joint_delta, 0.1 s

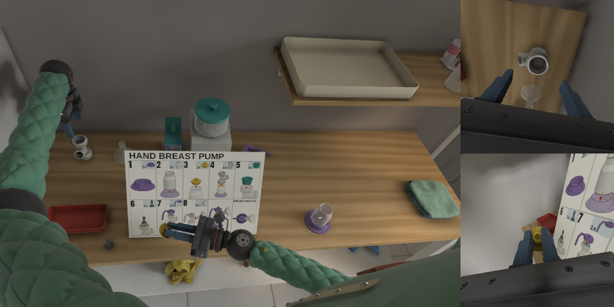R joints -4 18 -43 106 -85 12 -77, 531 143 139, 53 85 -1, 84 -53 -14, 15. L joints 55 25 -48 50 50 -87 -97, 994 353 165, 0 0 -100, 93 -36 0, 79. Torso joints 908. Base. Camera 117 240 1014, 55 -33 -77, -37 -92 12

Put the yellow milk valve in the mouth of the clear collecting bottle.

R434511556534545480459497 L501499500498500501499500 B500500500
